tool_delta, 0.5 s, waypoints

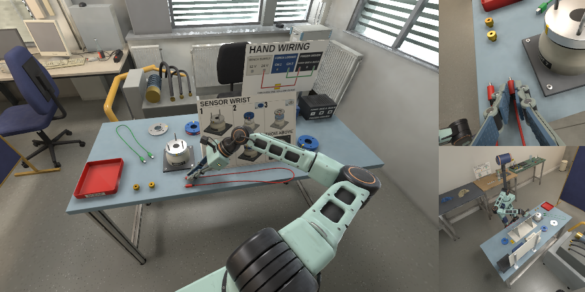R -114 645 480, -70 71 -9, -13 0 99, 11. Base. Camera 667, 0 70 71, 100 0 0

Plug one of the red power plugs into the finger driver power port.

R534498447500500500489
